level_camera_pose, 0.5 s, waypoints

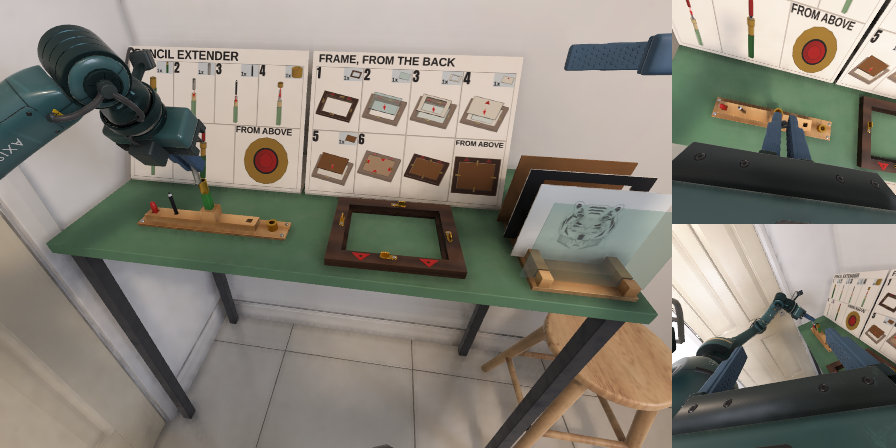R 207 46 261, -97 7 24, 25 18 95, 110. L -235 241 475, 8 81 59, 99 0 -15, 9. Base. Camera 388, 0 61 79, 100 0 0
R552511315403507524525518595110 L441560369508581559599500485009 B500500500

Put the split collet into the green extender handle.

L438560369508581559599501486000
